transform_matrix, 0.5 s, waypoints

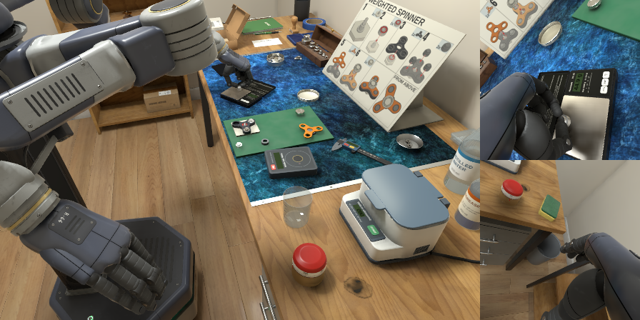R 267 -470 187, 0 0 -100, 94 -34 0, 96, tips 15 -12 123, 21 106 124, 4 106 125, -13 107 122, -28 104 102. L 491 330 24, 0 0 -100, -99 10 0, 1, tips 18 -34 106, 19 -57 108, 7 -44 67, -10 -40 59, -21 -39 54. Base. Camera 429 -732 594, 3 76 -65, 100 -9 -5
right matrix: 0.342 0.940 -0.003 0.267 0.940 -0.342 0.002 -0.470 0.001 -0.003 -1.000 0.187; gripper: 0.096; thumb: 0.015 -0.012 0.123; index: 0.021 0.106 0.124; middle: 0.004 0.106 0.125; ring: -0.013 0.107 0.122; little: -0.028 0.104 0.102
left matrix: -0.102 -0.995 0.001 0.491 -0.995 0.102 -0.001 0.330 0.001 -0.001 -1.000 0.024; gripper: 0.001; thumb: 0.018 -0.034 0.106; index: 0.019 -0.057 0.108; middle: 0.007 -0.044 0.067; ring: -0.010 -0.040 0.059; little: -0.021 -0.039 0.054
base: 0.000 0.000 0.000

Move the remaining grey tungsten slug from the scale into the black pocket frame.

right matrix: 0.342 0.940 -0.002 0.267 0.940 -0.342 0.003 -0.470 0.002 -0.003 -1.000 0.187
left matrix: 0.018 -1.000 0.016 0.490 -1.000 -0.018 -0.013 0.316 0.014 -0.015 -1.000 0.044; gripper: 0.000; thumb: 0.019 -0.039 0.104; index: 0.020 -0.053 0.106; middle: 0.007 -0.045 0.064; ring: -0.010 -0.041 0.058; little: -0.021 -0.040 0.053
